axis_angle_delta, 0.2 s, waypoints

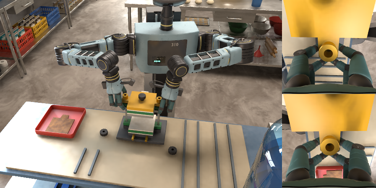R 392 -237 164, 6 17 -98, 98 -21 2, 25, tips 19 -20 130, 19 21 131, -19 5 126, -19 -5 125. L 434 -44 164, -2 -18 -98, -98 20 -2, 25, tips 19 20 130, 19 -21 131, -19 -5 125, -19 5 125. Base. Camera 1270 -171 897, -79 2 -61, 4 100 -1

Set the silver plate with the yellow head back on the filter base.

right position: -0.1 0.0 -0.5; rotation: 0.77 -0.36 0.53 0.3; gripper: 1.0; thumb: 0.0 2.8 -1.3; index: 0.0 -4.3 -2.8; middle: 0.0 -2.4 -1.6; ring: 0.0 2.3 -1.6
left position: 0.0 0.1 -0.5; rotation: -0.79 0.04 0.62 0.4; gripper: 1.0; thumb: -0.1 -2.9 -1.5; index: 0.0 4.3 -2.7; middle: 0.0 2.4 -1.7; ring: 0.0 -2.4 -1.6
base: 0.0 0.0 0.0
